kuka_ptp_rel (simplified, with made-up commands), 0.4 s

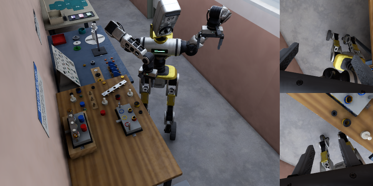R joints 142 15 -127 107 -42 66 -105, 372 -54 1131, 0 0 -100, -22 -98 0, 50. L joints 9 144 25 92 -29 111 -157, 274 296 1380, 0 0 -100, 0 -100 0, 110. Torso joints 469. Base. Camera 1439 64 2097, -71 -12 -70, -14 99 -3

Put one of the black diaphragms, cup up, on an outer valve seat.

R: PTP_REL {A1 -13.99, A2 3.94, A3 -1.80, A4 4.30, A5 -17.55, A6 -6.94, A7 12.36}
L: PTP_REL {A1 0.06, A2 -0.07, A3 -0.04, A4 0.13, A5 -0.03, A6 -0.06, A7 0.03}
